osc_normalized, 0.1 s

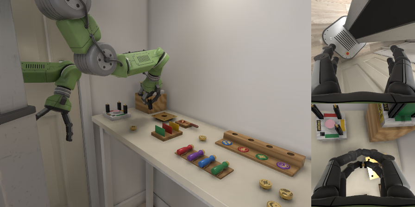R 505 -218 110, 44 34 -83, 77 -62 15, 0, tips 18 -7 142, 18 3 140, -18 12 145, -18 -13 145. L 115 30 50, -53 2 -85, -65 64 42, 126, tips 18 74 147, 18 -74 147, -18 -74 147, -18 74 147. Base. Camera -425 -572 370, 91 31 -27, 32 -95 1

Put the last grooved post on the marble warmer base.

[-0.039, 0.148, 0.003, 0.016, -0.028, 0.019, 1.00, 0.000, -0.042, 0.019, 0.000, 0.055, 0.037, 0.000, 0.056, 0.037, 0.000, -0.054, 0.037, -0.001, 0.002, 0.000, 0.000, 0.000, 0.000, -1.00, 0.000, 0.000, 0.000, 0.000, 0.000, 0.000, 0.000, 0.000, 0.000, 0.000, 0.000, 0.000, 0.000, 0.000, 0.000]
